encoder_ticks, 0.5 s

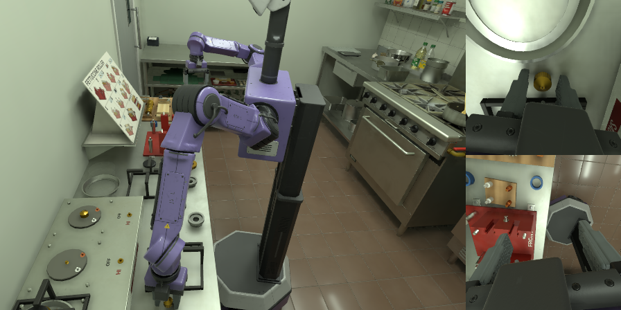R joints 155 84 42 124 60 125 -126, 386 -350 247, 0 0 -100, -87 -50 0, 94. L joints 137 37 -51 100 40 -36 13, 264 630 15, 0 0 -100, 100 -2 0, 40. Torso joints 795. Base. Camera 122 1042 771, 2 -84 -55, -99 -9 9
3806,3005,2532,3457,2731,3475,620,94,3607,2466,1464,3185,2500,1638,2194,40,795,0,0,2048

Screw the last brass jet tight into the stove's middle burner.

3807,3006,2531,3457,2730,3476,618,94,3625,2440,1447,3197,2504,1617,2213,0,795,0,0,2048
